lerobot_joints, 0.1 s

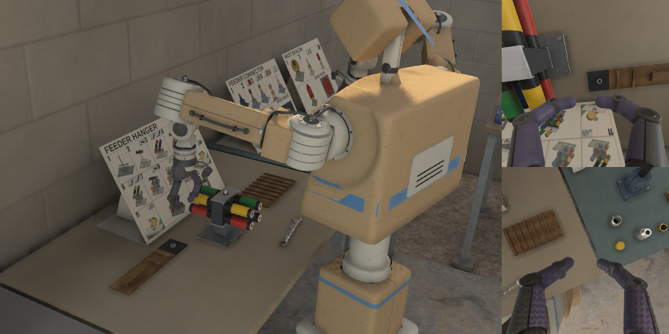R joints 130 57 -121 127 -75 -1 -104, 388 -367 243, 34 -6 -94, -17 -99 0, 34, tips 0 -26 146, 0 25 146. L joints 101 25 -115 85 -70 11 71, 439 245 126, 0 0 -100, -20 98 0, 25, tips 0 21 130, 0 -20 131. Torso joints 589. Base. Camera -615 1138 894, 61 -67 -43, -72 -69 4
{"right_j1.pos": 130.2, "right_j2.pos": 57.3, "right_j3.pos": -121.1, "right_j4.pos": 127.5, "right_j5.pos": -75.4, "right_j6.pos": -1.3, "right_j7.pos": -103.7, "right_grip.pos": 27, "right_thumb_x.pos": 0.0, "right_thumb_y.pos": -25.6, "right_thumb_z.pos": 145.9, "right_index_x.pos": 0.0, "right_index_y.pos": 25.1, "right_index_z.pos": 146.1, "left_j1.pos": 101.2, "left_j2.pos": 25.1, "left_j3.pos": -115.1, "left_j4.pos": 85.1, "left_j5.pos": -70.0, "left_j6.pos": 11.4, "left_j7.pos": 71.3, "left_grip.pos": 20, "left_thumb_x.pos": 0.0, "left_thumb_y.pos": 21.4, "left_thumb_z.pos": 130.1, "left_index_x.pos": 0.0, "left_index_y.pos": -20.3, "left_index_z.pos": 130.8, "t1.pos": 589.2, "forward.pos": 0.0, "left.pos": 0.0, "turn_left.pos": 0.0}

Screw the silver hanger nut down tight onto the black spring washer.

{"right_j1.pos": 130.1, "right_j2.pos": 57.3, "right_j3.pos": -121.1, "right_j4.pos": 127.5, "right_j5.pos": -75.4, "right_j6.pos": -1.4, "right_j7.pos": -103.7, "right_grip.pos": 27, "right_thumb_x.pos": 0.0, "right_thumb_y.pos": -25.3, "right_thumb_z.pos": 145.9, "right_index_x.pos": 0.0, "right_index_y.pos": 24.6, "right_index_z.pos": 146.0, "left_j1.pos": 95.5, "left_j2.pos": 27.4, "left_j3.pos": -112.9, "left_j4.pos": 80.5, "left_j5.pos": -70.2, "left_j6.pos": 7.8, "left_j7.pos": 92.1, "left_grip.pos": 20, "left_thumb_x.pos": 0.0, "left_thumb_y.pos": 21.3, "left_thumb_z.pos": 130.1, "left_index_x.pos": 0.0, "left_index_y.pos": -20.1, "left_index_z.pos": 130.7, "t1.pos": 589.4, "forward.pos": 0.0, "left.pos": -0.1, "turn_left.pos": 0.0}
